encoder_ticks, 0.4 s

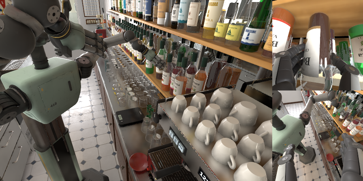R joints 150 39 -122 89 42 84 -125, 382 -46 697, -36 71 -60, 86 50 8, 126, tips 0 -75 145, 23 74 147, 0 74 147, -23 74 147. L joints 67 111 -43 118 -69 -16 39, 456 650 425, 66 42 -62, -53 85 1, 65, tips 0 43 145, 23 -40 147, 0 -40 146, -23 -37 146. Torso joints 906. Camera 776 -425 850, -38 77 -52, 90 44 0
3754,2493,654,3060,2525,3008,621,126,0,-75,145,23,74,147,0,74,147,-23,74,147,2810,3313,1553,3387,1261,1869,2497,65,0,43,145,23,-40,147,0,-40,146,-23,-37,146,906

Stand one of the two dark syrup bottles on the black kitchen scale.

3755,2494,653,3062,2526,3007,620,126,0,-75,145,23,74,147,0,74,147,-23,74,147,2810,3314,1558,3389,1257,1869,2499,51,0,8,135,23,-18,142,0,-18,142,-23,-16,142,907
